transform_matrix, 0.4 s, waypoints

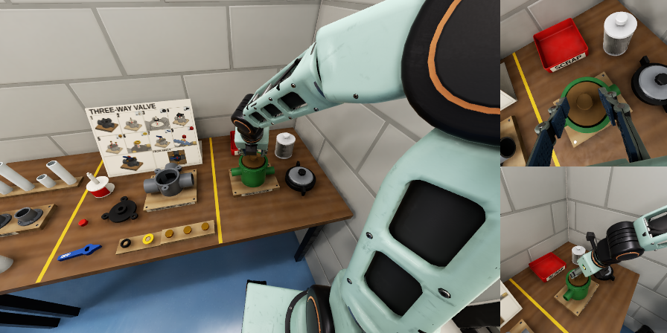R 504 201 175, 53 3 -85, 5 -100 0, 58. Camera 0 146 613, 69 9 -71, 13 -99 0
matrix: 0.846 0.049 0.531 0.504 0.041 -0.999 0.027 0.201 0.532 -0.001 -0.847 0.175; gripper: 0.058

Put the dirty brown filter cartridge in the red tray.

matrix: 0.845 0.049 0.532 0.505 0.041 -0.999 0.027 0.200 0.533 -0.001 -0.846 0.158
